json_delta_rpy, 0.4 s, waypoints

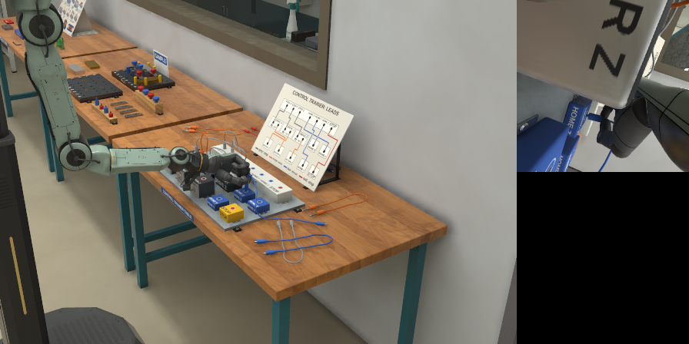R 668 -163 74, 51 -78 -36, 84 54 2, 0, tips 19 47 127, 25 65 131, 8 53 76, -13 51 68. Base. Camera -342 -1846 1078, 47 76 -44, 85 -52 1

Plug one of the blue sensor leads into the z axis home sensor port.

{"arm": {"position": {"x": -7.6, "y": -4.6, "z": -13.4}, "rotation": {"roll": -0.1, "pitch": 1.2, "yaw": -0.2}, "thumb": {"thumb_x": 5.8, "thumb_y": 14.3, "thumb_z": -7.8}, "index": {"index_x": 3.4, "index_y": -17.3, "index_z": -11.1}, "middle": {"middle_x": 0.0, "middle_y": -0.5, "middle_z": 0.4}, "ring": {"ring_x": 0.0, "ring_y": 0.8, "ring_z": -0.2}}, "base": {"forward": -0.2, "left": 0.0, "turn_left": 0.0}}
